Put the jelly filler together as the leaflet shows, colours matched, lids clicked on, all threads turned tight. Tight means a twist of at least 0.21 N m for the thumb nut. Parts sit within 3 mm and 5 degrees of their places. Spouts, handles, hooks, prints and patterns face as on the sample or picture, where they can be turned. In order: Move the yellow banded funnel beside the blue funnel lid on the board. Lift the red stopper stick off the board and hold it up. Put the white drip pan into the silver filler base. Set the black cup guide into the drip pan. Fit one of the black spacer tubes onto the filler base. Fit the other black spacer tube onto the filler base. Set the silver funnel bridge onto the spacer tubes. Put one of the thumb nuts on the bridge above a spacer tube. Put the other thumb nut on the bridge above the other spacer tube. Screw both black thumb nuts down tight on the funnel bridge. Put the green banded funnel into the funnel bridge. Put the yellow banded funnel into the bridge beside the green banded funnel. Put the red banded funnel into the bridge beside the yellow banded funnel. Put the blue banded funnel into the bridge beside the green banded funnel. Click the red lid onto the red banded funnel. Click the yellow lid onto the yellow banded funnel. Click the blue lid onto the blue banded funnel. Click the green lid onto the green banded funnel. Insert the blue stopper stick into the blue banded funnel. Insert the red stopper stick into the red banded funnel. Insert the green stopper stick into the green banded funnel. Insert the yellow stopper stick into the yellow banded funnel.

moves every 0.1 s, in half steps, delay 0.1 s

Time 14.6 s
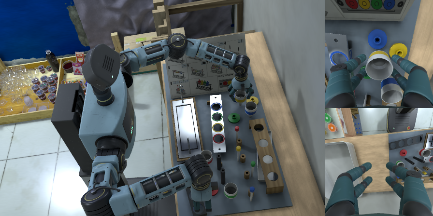C553 R492815383502600503502497600030t519477631i519523631m481523631r481477631e418764360 L545886551500600501600500507054t518535631i519465631m481465631r481535631e473808567

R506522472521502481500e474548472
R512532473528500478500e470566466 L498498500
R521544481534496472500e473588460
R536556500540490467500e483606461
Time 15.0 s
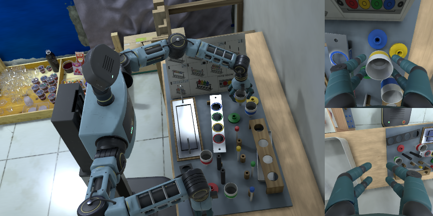C553 R494819379512598516501484599030t519477631i519523631m481523631r481477631e413774355 L545886551500600501600500507054t518535631i519465631m481465631r481535631e474808567

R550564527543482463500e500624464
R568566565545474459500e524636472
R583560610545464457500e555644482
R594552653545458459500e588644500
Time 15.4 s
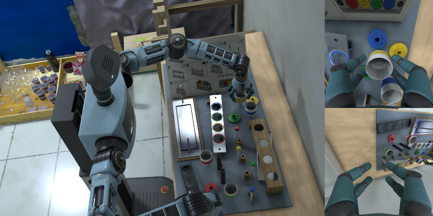C553 R506830390529585545480460589030t519477631i519523631m481523631r481477631e415794350 L545885551500600501600500507054t518535631i519465631m481465631r481535631e474808567

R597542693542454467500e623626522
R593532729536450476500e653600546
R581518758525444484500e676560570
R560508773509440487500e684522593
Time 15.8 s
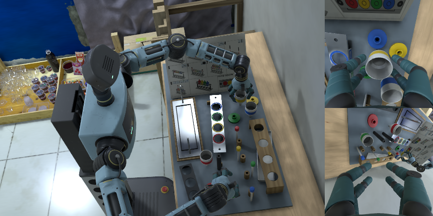C553 R519836419525571566455448573030t519477631i519523631m481523631r481477631e436812355 L545886551500600501600500507054t518535631i519465631m481465631r481535631e474808567

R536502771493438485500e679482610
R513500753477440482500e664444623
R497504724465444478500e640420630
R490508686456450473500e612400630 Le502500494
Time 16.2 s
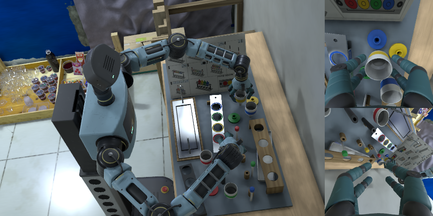C553 R523837465506576564427460555030t519477631i519523631m481523631r481477631e463807373 L545886551500600501600500507054t518535631i519465631m481465631r481535631e473808567

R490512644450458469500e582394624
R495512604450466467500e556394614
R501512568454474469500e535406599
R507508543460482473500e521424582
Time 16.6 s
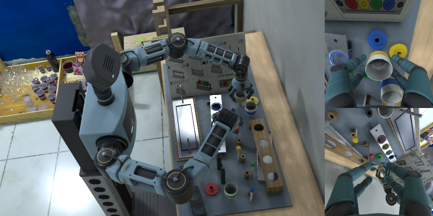C553 R523839481510589544412487546030t519477631i519523631m481523631r481477631e474791392 L545886551500600500600500507054t518535631i519465631m481465631r481535631e474807567

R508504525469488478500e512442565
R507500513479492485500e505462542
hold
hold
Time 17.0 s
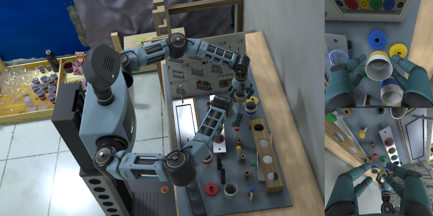C553 R524840484515593534410499543030t519477631i519523631m481523631r481477631e475783400 L545886551500600500600500507054t518535631i519465631m481465631r481535631e474807567

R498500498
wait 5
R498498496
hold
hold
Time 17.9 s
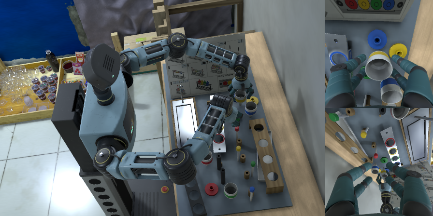C553 R525840483516593534410500543030t519477631i519523631m481523631r481477631e475783400 L545886551500600501600500507054t518535631i519465631m481465631r481535631e474807567

hold
hold
R503510508 L496484500
R514522523 L496468500
R531544546 L490436499
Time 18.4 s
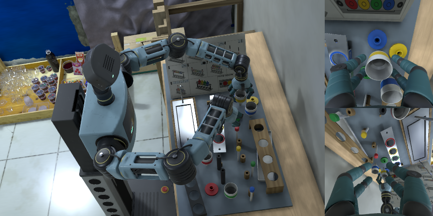C553 R526841484516593534410500543030t519477631i519523631m481523631r481477631e476783401 L545884551500600501600500507054t518535631i519465631m481465631r481535631e473806568

R544564565500500498500 L480412499500498500500t500494500i500506500m500506500r500494500
R549578573 L460396499500494498500t500488500i500512500m500512500r500488500
R547584571 L438394502500490498500t500488500i500512500m500512500r500488500
R533578550 L426400501500490500500t500489500i500512500m500512500r500488500
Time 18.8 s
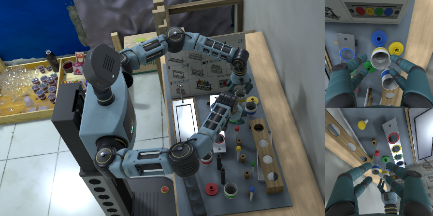C553 R533852495515593533410499543030t519477631i519523631m481523631r481477631e479791415 L541870551501600501600499510035t518525631i519474631m481474631r481526631e469798576

R516566529 L426412499500490500500t500490500i500512500m500512500r500489500
R505548510 L436440498500490502500t500498500i500505499m500504499r500496499
R502532500 L450468497t500497500i500504500m500503500r500496500
L468498498i500504499m500503499r500497499
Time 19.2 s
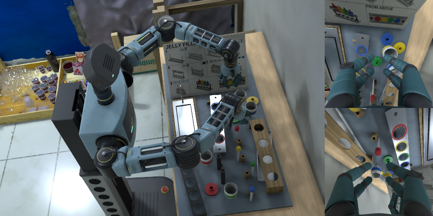C553 R535861499516593534410500543030t519477631i519523631m481523631r481477631e480797421 L531859551502600501599498515019t518518631i519483631m481482631r481518631e461793584

L482518499t500494499i500508498m500508498r500492498
L492524499t500499500i500501500m500501500r500499500e504504496
L496520498t500497499i500505498m500505499r500495499e502500496
R496498498 L498512498t500500501i500500501m500499501r500501501
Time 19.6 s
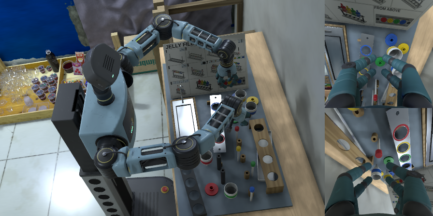C553 R536862499516593534410500543030t519477631i519523631m481523631r481477631e480797421 L529862552501600501599499515011t518515630i519487630m481486630r481513630e461794585

Lt500497499i500505499m500504499r500496499
L496502498t500500501i500500501m500500501r500500501
Li500497501m500498501r500502501
Lt500502501
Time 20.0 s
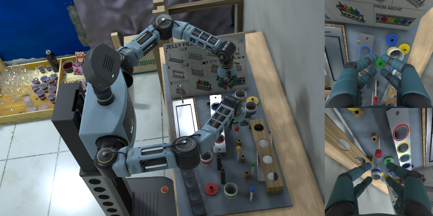C553 R536862499516593534410500543030t519477631i519523631m481523631r481477631e480797421 L529863551501600501599499515008t518513631i519490630m481488630r481512630e461794585

hold
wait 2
Li500499500
L498496494
hold
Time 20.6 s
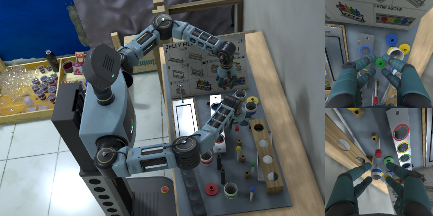C553 R536862499516593534410500543030t519477631i519523631m481523631r481477631e480797421 L529863551501600501599499515013t518515631i519486631m481486631r481514631e461794585

hold
hold
L496498498
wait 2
R498510498
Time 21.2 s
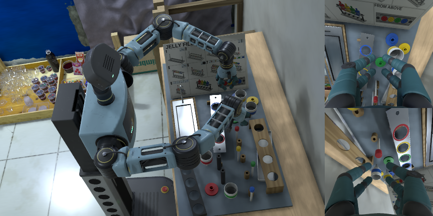C553 R536862499516593534410500543030t519477631i519523631m481523631r481477631e480797421 L529863551501600501599499515013t518515631i519486631m481486631r481514631e461794585

R498522498
R498538500
R498550500
R498548498
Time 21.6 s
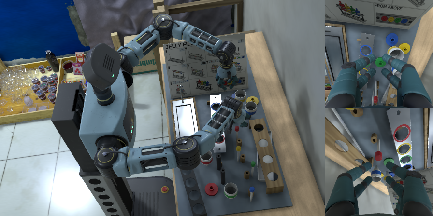C553 R536868499516593534410500543030t519477631i519523631m481523631r481477631e480800422 L529863551501600501599499515013t518515631i519486631m481486631r481514631e461794585

R498542498
R498528498
R498518498
hold
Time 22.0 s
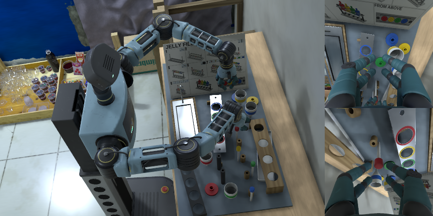C553 R536873499516593534410500543030t519477631i519523631m481523631r481477631e480803423 L529863551501600501599499515013t518515631i519486631m481486631r481514631e461794585

hold
R496500498
R496500498502500500500t500505500i500494500m500494500r500506500
Rt500511500i500488500m500488500r500512500
Rt500511500i500488500m500488500r500512500
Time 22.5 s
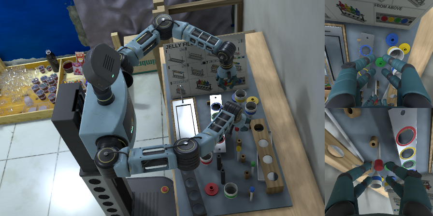C553 R536874499516593534410500543025t519479631i519521631m481521631r481479631e480803422 L529863551501600501599499515013t518515631i519486631m481486631r481514631e461794585

Rt500502499i500496499m500496499r500504499
Rt500504498i500492496m500494497r500506497
Rt500506497i500489495m500493496r500507496
hold
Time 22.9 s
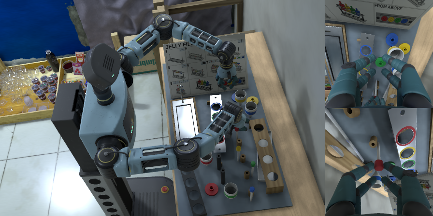C553 R536874499516592534410500543016t519484631i519516631m481511629r481488629e480803422 L529863551501600501599499515013t518515631i519486631m481486631r481514631e461794585

Rt500508497i500489496m500494498r500506498
Rm500497499r500503499
hold
Rt500507498
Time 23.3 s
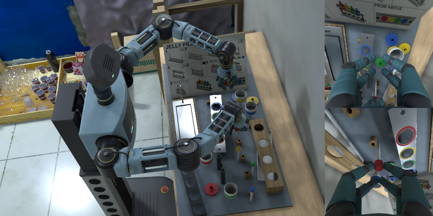C553 R536874499516592534410500543015t519485630i519515631m481507628r481493628e480803422 L529863551501600501599499515013t518515631i519486631m481486631r481514631e461794585

hold
hold
R498482498t500515494i500478490m500488494r500512494
R498464498t500524487i500465478m500475483r500526483
R496436500500500496500t500529483i500458470m500468476r500532476
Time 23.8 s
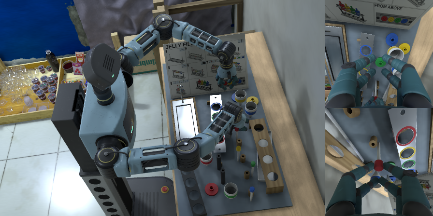C553 R536872499516592534410500543013t519486630i519515630m481505627r481495627e480802422 L529863551501600501599499515013t518515631i519486631m481486631r481514631e461794585

R492418501501498490500i500458469
R488424503501496478500m500469476r500531476
R484442505502494468500
R479468509503492458500
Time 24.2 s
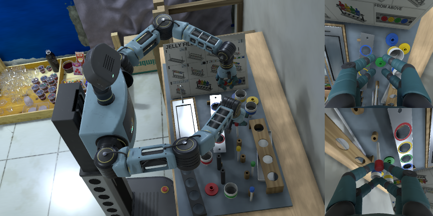C553 R535861500525590535410508542012t519487629i519515630m481505627r481495627e480794418 L529863551501600501599499515013t518515631i519486631m481486631r481514631e461794585

R477484510503490454500e493452482
R475494512501490452500
R475500512501490452500
R473502512501490452500
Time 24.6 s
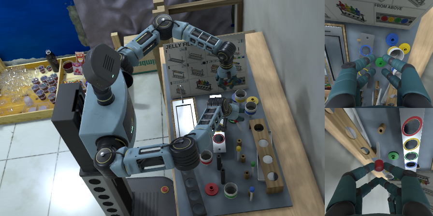C553 R533859502543582537412529538012t519487629i519515630m481505627r481495627e479787416 L529863551501600501599499515013t518515631i519486631m481486631r481514631e461794585

R475502512501490452500
R475502512499490452500
R477502512499492454500e505522510
R479512513499494458500e507534515
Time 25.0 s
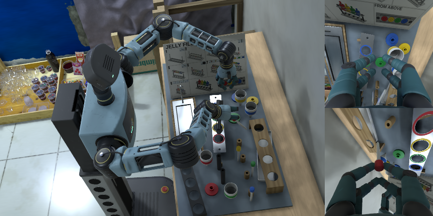C553 R530859504561569539421551534012t519487629i519515630m481505627r481495627e479787416 L529863551501600501599499515013t518515631i519486631m481486631r481514631e461794585

R483526511500496464500e507540515
R487536507
R492542503501498486500
R496536500
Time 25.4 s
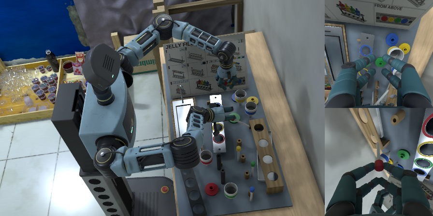C553 R528863506571557541430564532012t519487629i519515630m481505627r481495627e480793418 L529863551501600501599499515013t518515631i519486631m481486631r481514631e461794585

R496526498i500457468
R498514498
hold
hold
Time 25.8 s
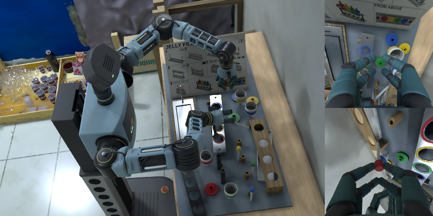C553 R528867506572556541431565532012t519486629i519515630m481505627r481495627e480796418 L529863551501600501599499515013t518515631i519486631m481486631r481514631e461794585

hold
hold
R504506498
R510516499500498498500
R516524499500496498500
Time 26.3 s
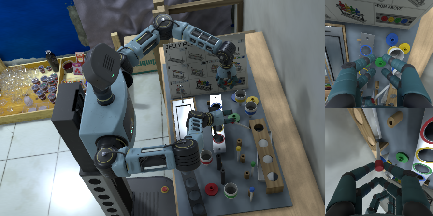C553 R529869506572556541431566531012t519486629i519515630m481505627r481495627e480797419 L529863551501600501599499515013t518515631i519486631m481486631r481514631e461794585

R522528499500496498500
R526530500
R530532500500498498500e500544506
R532534500
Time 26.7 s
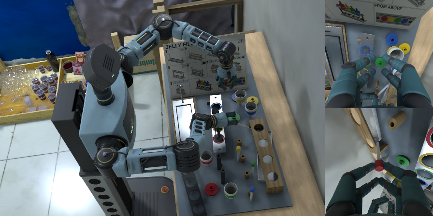C553 R534874506572555543431566530012t519486629i519515630m481505627r481495627e480802419 L529863551501600501599499515013t518515631i519486631m481486631r481514631e461794585

R534534500
R534534498
R532530500
R524524500
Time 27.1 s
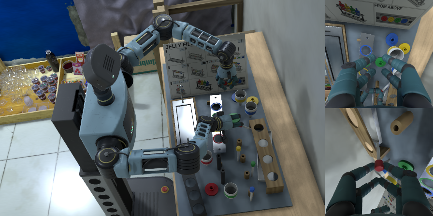C553 R539879507572555543431566530012t519486629i519515630m481505627r481495627e480808421 L529863551501600501599499515013t518515631i519486631m481486631r481514631e461794585

R516516499500500500500
R508506499500500504500
R502496500499502510500
R500486504501504520500
